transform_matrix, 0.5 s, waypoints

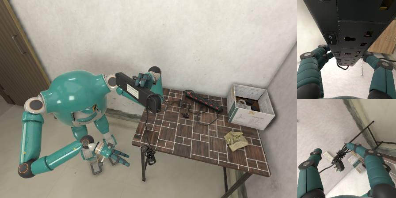R 560 99 123, 66 63 -40, -62 17 -76, 96, tips 0 -73 145, 12 8 147, -12 72 147. L 508 227 524, 65 -73 22, 17 -14 -98, 62, tips 0 42 145, 12 -37 146, -12 -36 146. Camera 977 -9 972, -63 37 -68, 51 86 0
right matrix: 0.415 -0.624 0.662 0.560 -0.757 0.167 0.632 0.099 -0.505 -0.763 -0.403 0.123; gripper: 0.096; thumb: 0.000 -0.073 0.145; index: 0.012 0.008 0.147; middle: -0.012 0.072 0.147
left matrix: -0.742 0.169 0.648 0.508 -0.669 -0.141 -0.730 0.227 -0.032 -0.975 0.218 0.524; gripper: 0.062; thumb: 0.000 0.042 0.145; index: 0.012 -0.037 0.146; middle: -0.012 -0.036 0.146

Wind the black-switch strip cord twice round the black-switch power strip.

right matrix: 0.416 -0.624 0.662 0.560 -0.757 0.167 0.632 0.099 -0.505 -0.764 -0.403 0.123
left matrix: -0.743 0.171 0.648 0.507 -0.669 -0.143 -0.729 0.226 -0.032 -0.975 0.221 0.525; gripper: 0.047; thumb: 0.000 0.009 0.138; index: 0.012 -0.017 0.141; middle: -0.012 -0.014 0.141
